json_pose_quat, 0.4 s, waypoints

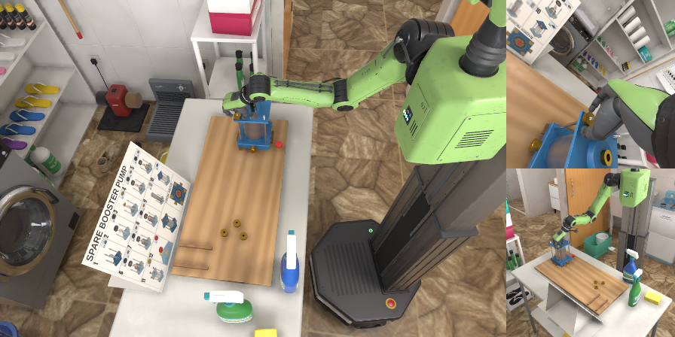R 538 -373 208, -8 -23 -97, 94 -34 0, 20, tips 15 23 124, 15 72 126, 6 43 74, -10 41 66. Base. Camera 480 484 1169, 1 -54 -84, -100 7 -7
{"arm": {"position": [0.538, -0.373, 0.208], "rotation": [0.069, 0.813, 0.569, -0.099], "gripper": 0.020, "thumb": [0.015, 0.023, 0.124], "index": [0.015, 0.072, 0.126], "middle": [0.006, 0.043, 0.074], "ring": [-0.010, 0.041, 0.066]}, "base": [0.000, 0.000, 0.000]}

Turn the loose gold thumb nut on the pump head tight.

{"arm": {"position": [0.539, -0.373, 0.208], "gripper": 0.002, "thumb": [0.016, 0.038, 0.121], "index": [0.017, 0.055, 0.122], "middle": [0.006, 0.043, 0.072], "ring": [-0.010, 0.041, 0.064]}}
